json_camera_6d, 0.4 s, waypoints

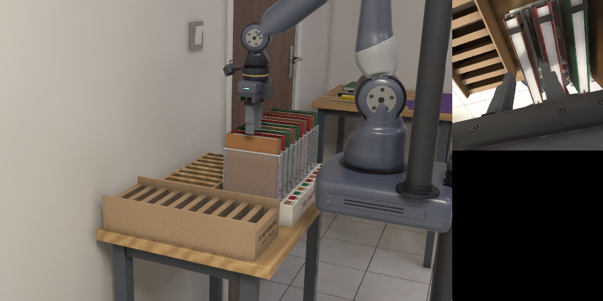R 68 -58 1395, -2 96 28, 41 -24 88, 37. Base. Camera 564, 2 -96 -28
{"arm": {"position": [0.068, -0.058, 1.395], "rotation": [-0.910, -0.131, 0.393, 0.414, -0.243, 0.877], "gripper": 0.037}, "base": [0.000, 0.000, 0.000]}

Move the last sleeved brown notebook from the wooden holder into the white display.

{"arm": {"position": [0.116, -0.111, 1.358], "rotation": [-0.912, -0.129, 0.390, 0.410, -0.244, 0.879], "gripper": 0.070}, "base": [0.000, 0.000, 0.000]}
